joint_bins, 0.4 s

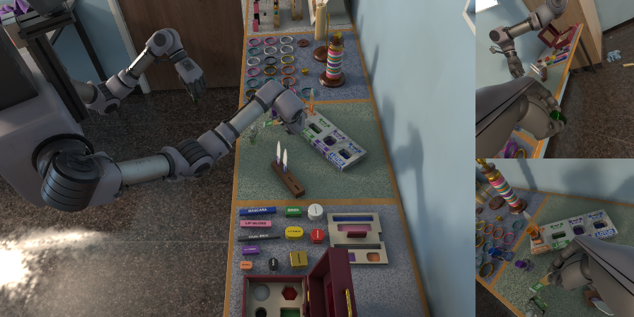R joints 49 -14 57 12 -84 51, 675 -31 140, -22 72 -66, 78 -28 -56, 0, tips 15 42 124, 21 53 125, 5 53 125, -12 42 56, -28 39 52. L joints 19 27 107 72 -104 -54, 476 276 139, 2 -8 -100, -16 98 -8, 13, tips 15 -32 124, 22 -60 125, 5 -60 125, -11 -55 122, -30 -56 110. Torso joints 461. Base. Camera 173 -833 1083, 24 60 -77, 87 -48 -11

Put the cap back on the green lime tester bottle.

128 128 128 128 128 128 1 128 128 128 128 128 128 128 128 128 128 128 128 128 128 128 128 127 127 127 128 128 0 128 128 128 128 128 128 128 128 128 128 128 128 128 128 128 128 135 125 116
